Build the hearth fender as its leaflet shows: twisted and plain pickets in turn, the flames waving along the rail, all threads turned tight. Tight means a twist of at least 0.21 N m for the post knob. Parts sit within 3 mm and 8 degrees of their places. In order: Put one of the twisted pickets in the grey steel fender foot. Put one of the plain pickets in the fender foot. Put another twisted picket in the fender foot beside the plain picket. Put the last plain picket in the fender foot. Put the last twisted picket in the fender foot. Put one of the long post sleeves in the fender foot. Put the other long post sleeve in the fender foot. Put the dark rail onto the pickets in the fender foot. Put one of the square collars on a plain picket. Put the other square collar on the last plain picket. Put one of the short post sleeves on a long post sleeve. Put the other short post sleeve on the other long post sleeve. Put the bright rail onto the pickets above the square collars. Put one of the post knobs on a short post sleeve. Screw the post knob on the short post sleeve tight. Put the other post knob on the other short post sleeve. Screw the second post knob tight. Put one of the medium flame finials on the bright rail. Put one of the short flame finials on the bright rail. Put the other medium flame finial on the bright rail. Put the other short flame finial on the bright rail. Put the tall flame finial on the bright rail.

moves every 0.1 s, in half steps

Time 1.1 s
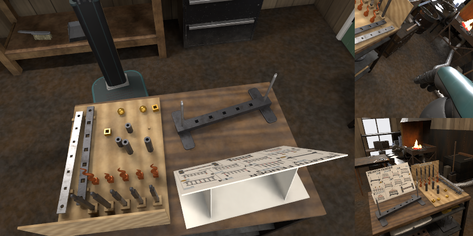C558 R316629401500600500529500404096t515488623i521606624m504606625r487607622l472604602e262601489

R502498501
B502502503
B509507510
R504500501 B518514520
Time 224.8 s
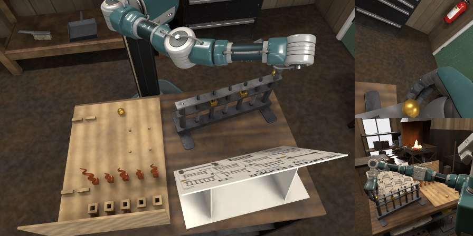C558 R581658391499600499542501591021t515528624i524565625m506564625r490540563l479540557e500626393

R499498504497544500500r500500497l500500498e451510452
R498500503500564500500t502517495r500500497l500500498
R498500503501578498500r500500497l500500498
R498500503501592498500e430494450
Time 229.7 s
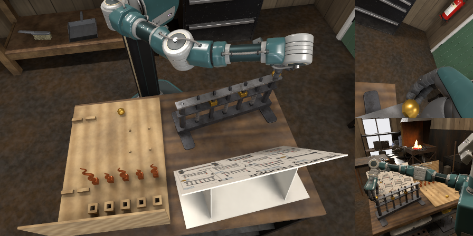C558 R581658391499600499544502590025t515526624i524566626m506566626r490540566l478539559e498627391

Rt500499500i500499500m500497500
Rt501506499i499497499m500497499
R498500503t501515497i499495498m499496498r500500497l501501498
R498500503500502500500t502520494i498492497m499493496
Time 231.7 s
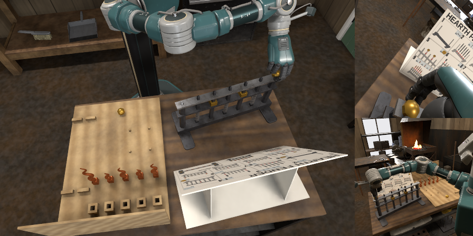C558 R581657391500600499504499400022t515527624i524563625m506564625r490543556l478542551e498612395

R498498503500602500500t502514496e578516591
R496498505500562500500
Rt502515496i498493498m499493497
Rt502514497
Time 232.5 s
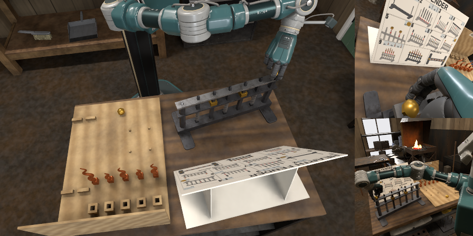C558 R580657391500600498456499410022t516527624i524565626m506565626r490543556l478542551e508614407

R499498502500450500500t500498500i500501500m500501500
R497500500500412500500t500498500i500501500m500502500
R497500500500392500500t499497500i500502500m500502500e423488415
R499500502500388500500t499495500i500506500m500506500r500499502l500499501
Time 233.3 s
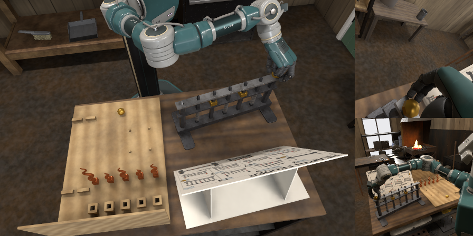C558 R581658391499600499579500439035t515522624i524572626m506572626r490541560l478540555e482614381

R499500502501396498500r500500504l500499504
R502500501501402498500r500500502l500499504
R502500501501406498500r500500502
R502498501501406498500e519536504
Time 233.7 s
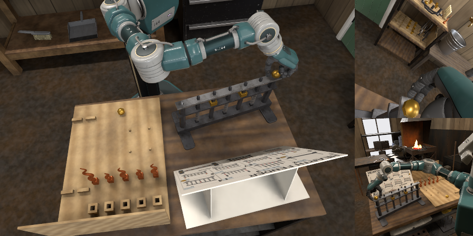C558 R580658391499600499600501507035t515522624i524572626m506572626r490541565l478539559e477624376

R500498503500404500500
R500498503500402500500
R502502504502404501500
R500500503500422500500
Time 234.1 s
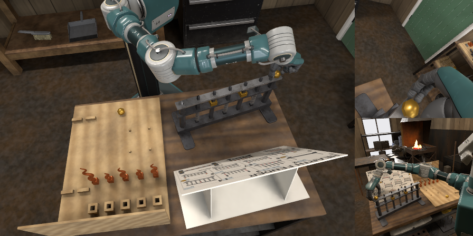C558 R581658391499600499572502569035t515522624i524572626m506572626r490541565l478539559e488629382

R499500504500446500500
R498498503498460499500
R498500503497462500500
R500500503499462502500
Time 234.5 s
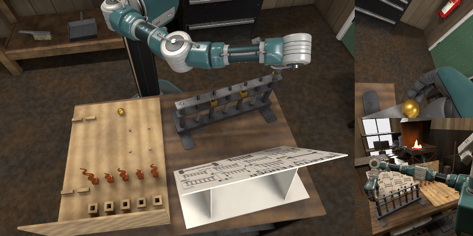C558 R580658391499600499544502590035t515522624i524572626m506572626r490541565l478539559e498627391

R499500504499466502500
R498500506499480502500
hold
hold
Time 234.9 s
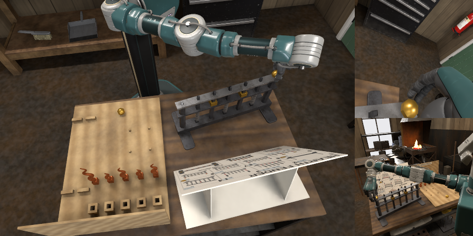C558 R581658391498600499529502596035t515522624i524572626m506572626r490541565l478539559e507623403

R495500504
hold
hold
hold
Rt500501500i500498500m500498500
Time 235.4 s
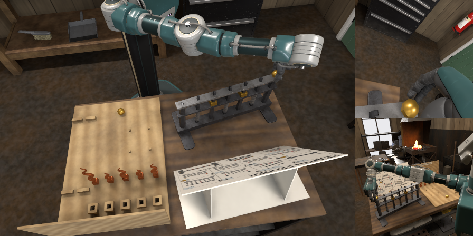C558 R581658391498600498529502596035t515522624i524571626m506572626r490541565l478539559e507623403

Rt500505500i500494500m500494500
Ri500494500
Rt500505500i500494500m500494500
Rt500504500i500493500m500494500
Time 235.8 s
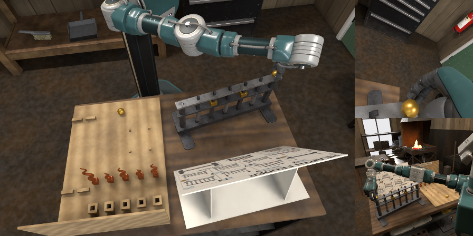C558 R581658391498600498529502596024t515526625i524566626m506565626r490541565l478539559e507623403

Rt500499500i500499500m500494500
Rt500502500i500497499m500498499
Rt501509498i499494498m500497498r500500499l501500499
Rt501515496i499492498m500495497r500500497l501500497
R496500502500508500500
R496498502498524499500i499491498m500493498r500500497
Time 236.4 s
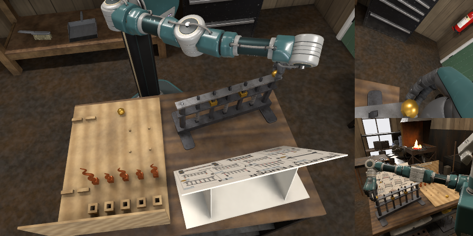C558 R581658391498600498531502595021t515528624i524564626m507563625r490541563l479539557e506623401

R495498504500534497500t502514497r500500497l501501497
R495498504501538498500t502515496i498490497m499492497
R498498503500538500500t504517495m499491496r500500497
R498500503500540500500t505518495i498489497r500501497l500500498e458506462
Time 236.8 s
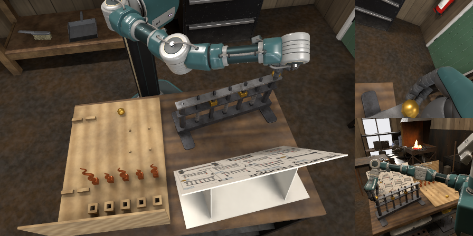C558 R581658391498600498554502584021t513528624i524564626m506563626r490541560l479540554e495629388

R498500503500558500500l500500498
R496498502500582500500r500501497l500500498
R496498502500596497500
R496498505500598497500
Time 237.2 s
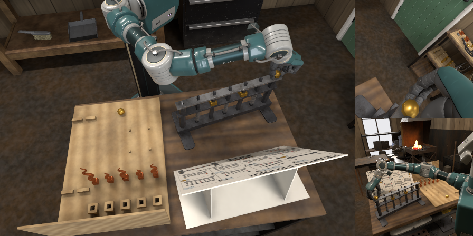C558 R581658391499600499590502544020t514528624i524564626m506563625r490542557l479540552e481628378

R496500505500596500500i498489496r499501499l500501499
R498500506500596500500
R499500504500596500500e507472507
R499498504500600500500
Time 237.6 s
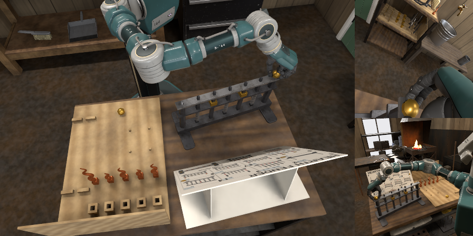C558 R580658390499600500597501477020t514529624i524565626m506564626r490542556l478541551e477622376

R499498504497608500500
R499498504497612500500
R501498506497614500500e574472558
R499498504499616502500e582474571
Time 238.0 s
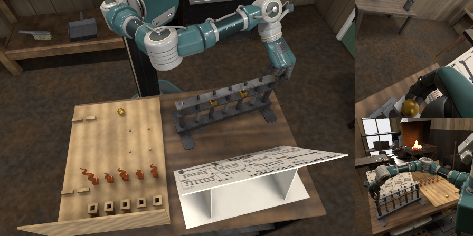C558 R580658391500600500552500414020t515529624i524565626m506563625r490542556l478541551e488616385

R500498503499616502500
R500498503497614500500
R500498503497610500500e584510595
R499498504499582502500
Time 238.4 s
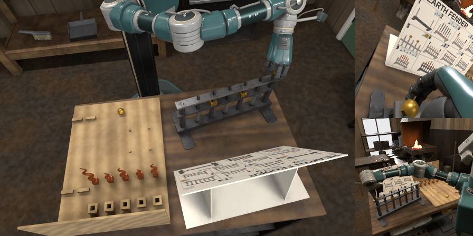C558 R580658391501600499473499404020t514528624i524564626m506563625r490542556l478541551e505616401

R499498504499540502500
Rt505518495r500501500l500501500
hold
Rt504512497i498491498m500494498
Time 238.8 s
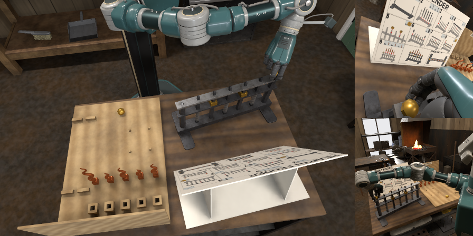C558 R580657391500600499457499410020t515528624i524564626m506563625r490543556l478542551e508616406

hold
Rt502509498i499493498m500496499
Rt500503499i500498499m500499499
R499500502500490500500t500499500i500500499m500500499
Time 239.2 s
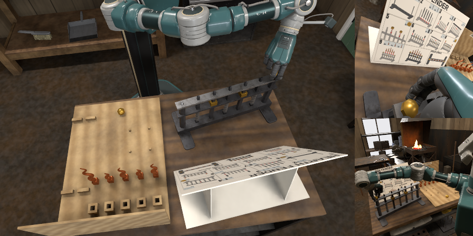C558 R580657391500600498457499410022t515527624i524565626m506563626r490543556l478542551e508616406

R500500500500452500500t500499500i500501500m500501500
R500498500500414500500t500498500i500502500m500502500
R499498502500396500500t500498500i500502500m500502500e427486420
R498498503500394500500t500495500i500505500m500507500r500499502l500499501
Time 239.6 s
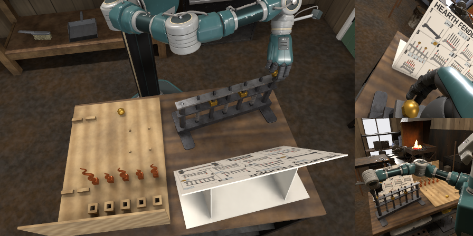C558 R581658391500600499508499400027t515525624i524567626m506566626r490543556l478542551e498614394

R498498503500394500500r500498503l501498503
R499500502500394500500t500498500r500497505l501498506e427516437
R500500500501394498500m500501500r500499506l500499504
R500498503503396500500
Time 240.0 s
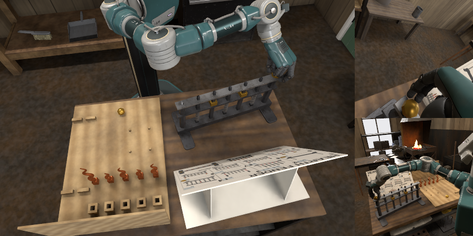C558 R580658391499600499575499434035t515522624i524572626m506572626r490540561l478540556e482617381

R500500503502396501500r500500504l500500502
R502500501500398500500r500500502e475540480
R502500501501402498500r500500502
R500500500503406500500l501500501
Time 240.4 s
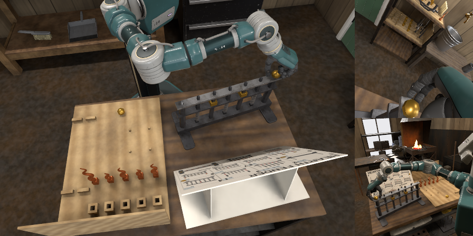C558 R580658391499600498600501502035t515522624i524572626m506572626r490540565l478540558e477625376

R502502501503434500500
R500500503501472498500l500500501
hold
Rl500499501
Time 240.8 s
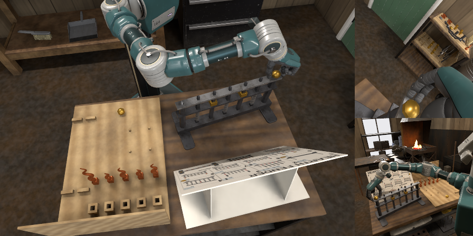C558 R580658391500600499595501531035t515522624i524572626m506572626r490541566l478540559e479628377

hold
hold
R502500501
R502500501
hold
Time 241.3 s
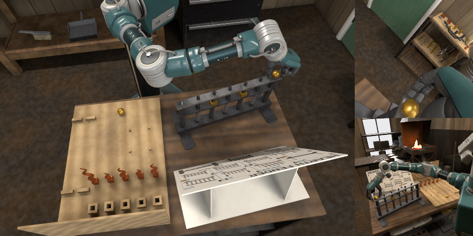C558 R581658390499600499595501531035t515522624i524572626m506572626r490541566l478539560e479628377

R500500503
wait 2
Rt500505500i500493500m500495500
Rm500494500
Rt500505500i500493500m500494500
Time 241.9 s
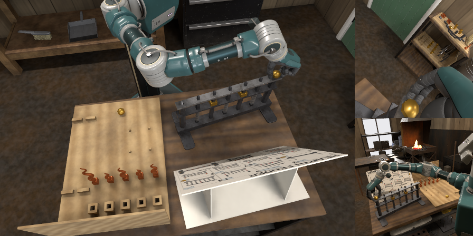C558 R581658390499600499595501531026t515526625i524566626m506567626r490541566l478539560e479629377

Rt500505500i500493500m500494500
Rt499500500i500498500m500494500
Ri499498499m500497500
Rt500507498i499494498m500497498
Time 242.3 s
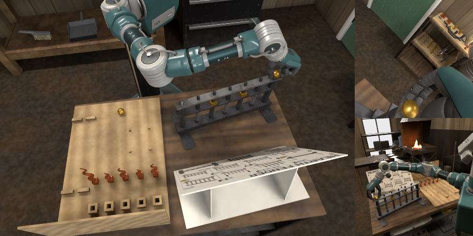C558 R581658391500600499595501531024t515525625i524565626m506563626r490541566l478539560e479628377

Rt502515496i499491497m500495497r500500497l501501498
R498500503499514502500
R498498503499550502500r500500497l501501497e482476494
R498498503500582500500t502514497i498491498m500494498r500500497l501500497
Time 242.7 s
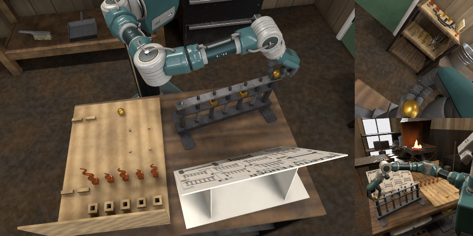C558 R581658390499600499600501508021t514528624i525564626m506564625r490541563l479540557e478626376

R498498503500596500500t503515496i498490497m500493497
R499498504500600500500t503517496i498489497m500492497r500500497l500500498e517470515
R499500504498604499500t504517495i498488496r500500497l500500498
R499500504497612500500l500500498
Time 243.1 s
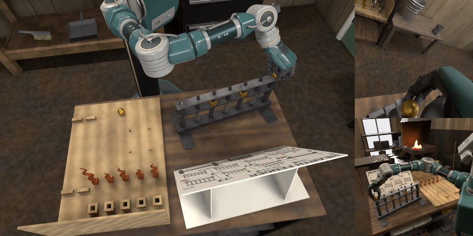C558 R580658390500600500579500439021t514528624i525564626m507563625r490540559l479540554e480619379

R500500503499620502500r500501497l500501498
R502498504499622502500e586478572
R500498503499622502500
R500498503497622500500i497490497r500501499l500501498
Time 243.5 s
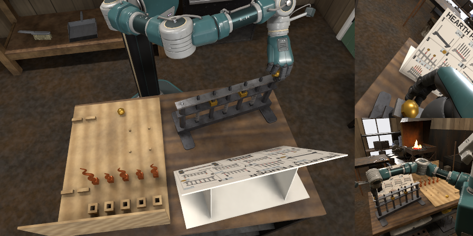C558 R580658390500600499504499400021t514527624i525563625m507562625r490541557l479541552e496615392

R500498503497600500500
R499498504499554502500
Rt507519495r499501499
R499498502500502500500
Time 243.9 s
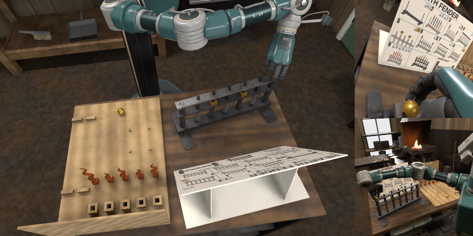C558 R580658391500600498469499405021t514527624i524563626m506563625r490542556l478541551e506617402

hold
R500498503t503510498i499494499m500496499
Rt500501500i500499500m500499500r501500500
R500498503500480500500t500499500i500501500m500501500e488492486
R500500503500438500500t500499500i500501500m500502500
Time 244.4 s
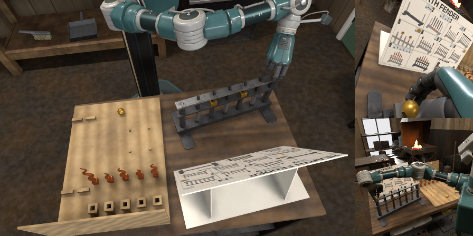C558 R580658391500600498474498403023t513526625i524565626m506564626r490543556l478542551e505616401

R499500502500404500500t500498499i500502499m500502499
R499498502502392501500t500497500i500502500m500502500e424496425
R499498502502392501500t500494500i500507500m500507500r499499502l500500502
R499498504500394500500t501495500i500506500m500506500r499498506l500499503
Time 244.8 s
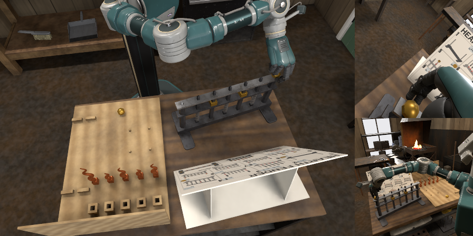C558 R581658390499600499546499411030t514522624i524568626m506567626r491542556l478542551e490615386

R500500503501394498500t501499500l501498506e433526446
R500500503501392498500t501502500i500501500m500501500r500499503l500499503
R499498502501394498500r500500502
R499500502502398501500i500499500r500500502l500500502
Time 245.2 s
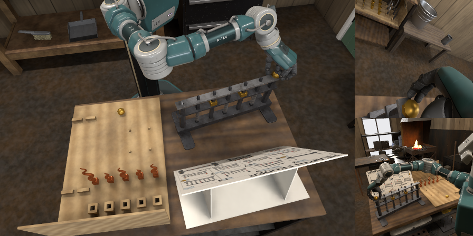C558 R581658391499600499595500469035t515522624i524572626m506572625r490540562l478540555e478622377

R502500501502402501500
R503500502501402498500r500500502
R500500503501400498500r500500502l500500502e537528517
R499500502500398500500r500500502
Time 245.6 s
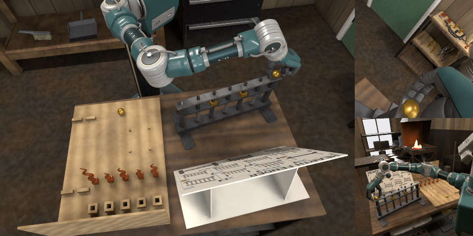C558 R581658390499600499592502539034t515522624i524571626m506572625r490540564l478540558e481629378

R500498503500398500500
R501500506500420500500l501500501
R499500504500444500500
R497498500499458502500l501499501
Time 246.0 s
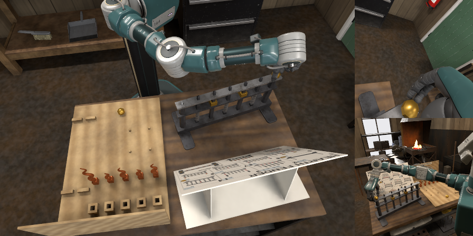C558 R581658391499600499555501584034t515522624i524571626m506572625r490541566l479540559e494629387

R499498502499462502500
R499500504497462500500
R498500506498470499500
R496500505500484500500
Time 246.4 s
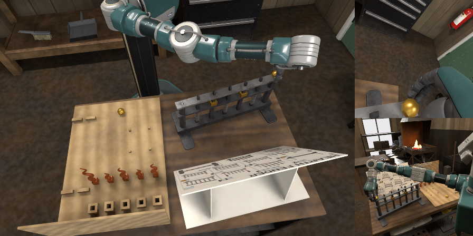C558 R581658391499600499531501595034t515522624i524571626m506572625r490540566l479539560e504624399

hold
R496500505
hold
hold
Rt500503500i500496500m500497500
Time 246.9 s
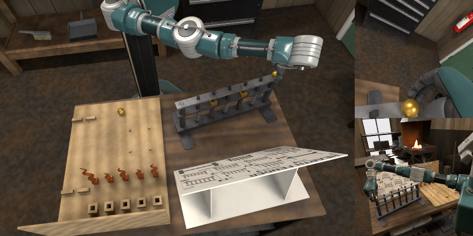C558 R581658391499600499529501596034t515522624i524571626m506572625r490540566l479539560e506623401

Rt500505500i500494500m500495500
Ri500494500m500495500
Rt500504500i500493500m500495500
Rt500504500i500498500m500495500
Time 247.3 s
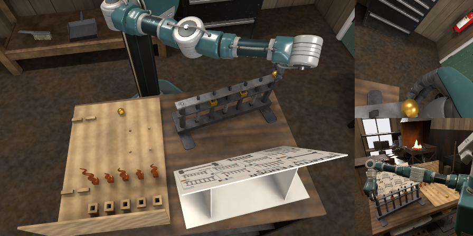C558 R581658391499600499529502596025t515526624i524566626m506566626r490540566l479539560e506623401

Rt500499500m500494500
Rt500501500i499497499m500499500
Rt501513496i498489497m500494497r500500499l500500499
R496500502t503527491i498484495m499489494r500500497l500500497
Rt504535486i497480493m499484492l501500497
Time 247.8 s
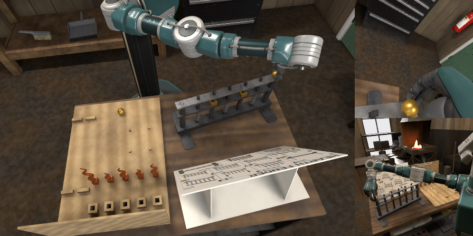C558 R581658391499600499530501596020t514529624i525564626m506563625r490540564l479539558e506623401

R496500502498502499500r500500497
R496498502498516499500i496480493r500500497l501501497
R495498504500530500500t505532487
R495498504500536500500r500500497
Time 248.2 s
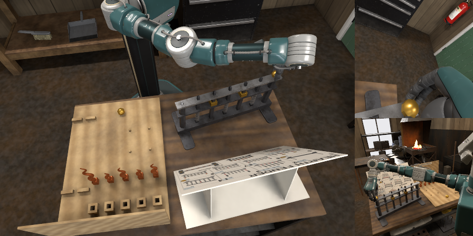C558 R581658391499600499542502591019t512529624i524564626m506563625r490540561l479540555e501627394

R495498504500536500500r500501497l500500498e454514454
R496498505500544500500
R498498503500564500500t508532487r500501497l500500498
R498498503501568498500
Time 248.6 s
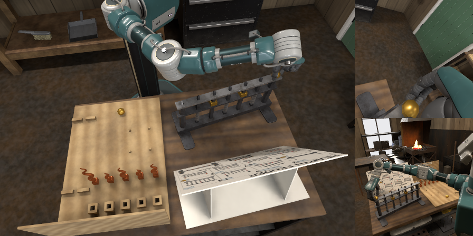C558 R581658391498600499573502569019t511529624i524563626m506563625r490541558l479540553e490630384

R498498503501542498500t510533486r500501498l500501498
hold
hold
Rt510532487r499501499l500501499
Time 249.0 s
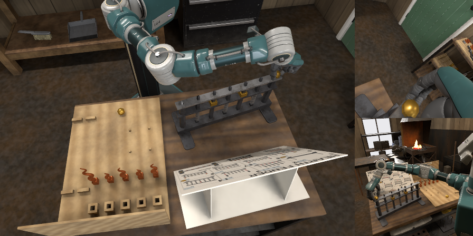C558 R581658391499600499580501560019t512529624i524564626m506563625r490542556l478541551e485631380

R498498503498514499500
R496498505498546499500e470490481
R496498505500574500500
R498498506500584500500t511532486
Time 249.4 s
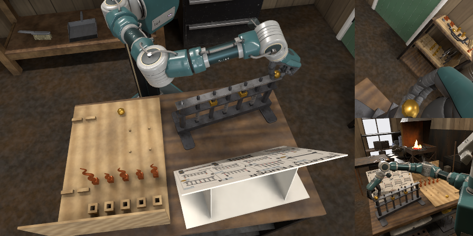C558 R581658391499600499596501527019t511529624i524564626m506564625r490543556l478542550e479629377

R499498504500574500500
R499498504500542500500e491478499
hold
hold
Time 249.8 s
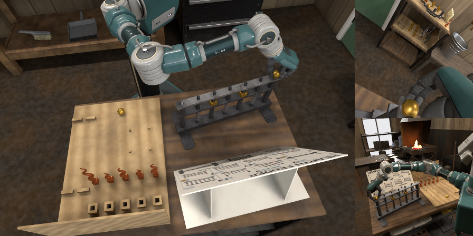C558 R581658390499600499600501502019t512529624i524564626m506564625r490543556l478542550e476624376

R499498504500536500500
R499498504499572502500t512532486i497480492
R499498504497586500500
R501498506498582499500
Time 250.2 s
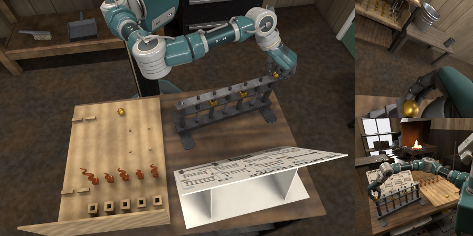C558 R581658390500600499590500457019t511529624i525563626m507564625r490543556l478542550e478620377

R501498506498554499500
Rt514533486m498483492
hold
Rt518533486
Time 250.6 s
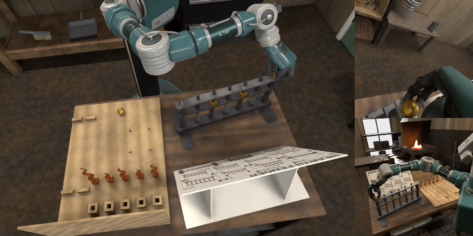C558 R580658390500600499582499443017t510530623i526563626m504561624r490543556l478542550e480618379

R501496506500506500500i495480493m501487494
R501498506500528500500
R501498506500550500500i494479492e534482525
R503498507500562500500
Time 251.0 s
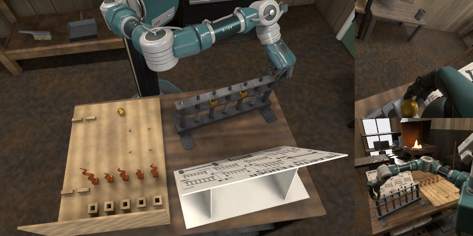C558 R580658390500600499567499426017t509530623i527563626m506561624r490543556l478542550e483616381

R504498505500560500500
R502498504499540502500t520533485i494479491m500486494
R499498502499518502500
R499498502
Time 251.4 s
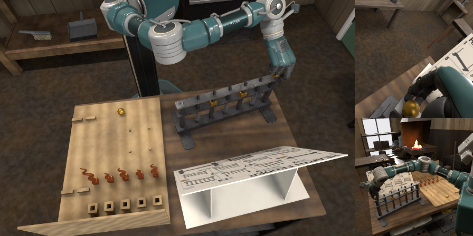C558 R581658391500600499549499413018t512529624i526562626m506563625r490543556l478542550e489614386

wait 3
R499496502
Rt518534485m499484493
hold
hold
R497496500t507518495i497490497m501492497
Rt497500500i501500500m501500500
